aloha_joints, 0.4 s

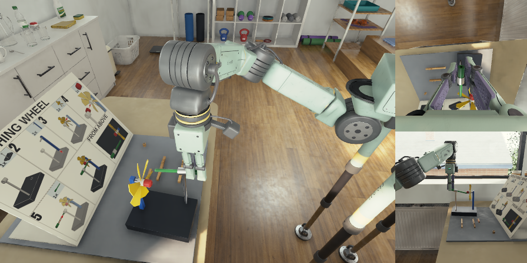R joints -7 113 -74 80 -67 109 -103, 553 408 1017, -4 -1 -100, -28 96 0, 17. Torso joints 569. Base. Camera 401 677 1405, 36 -65 -67, -88 -47 -1
[-0.114, 1.972, -1.294, 1.392, -1.162, 1.899, -1.793, 0.15, 0.569, 0.000, 0.000, 0.000]

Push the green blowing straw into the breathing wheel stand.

[-0.114, 1.977, -1.292, 1.394, -1.162, 1.900, -1.790, 0.33, 0.569, 0.000, 0.000, 0.000]
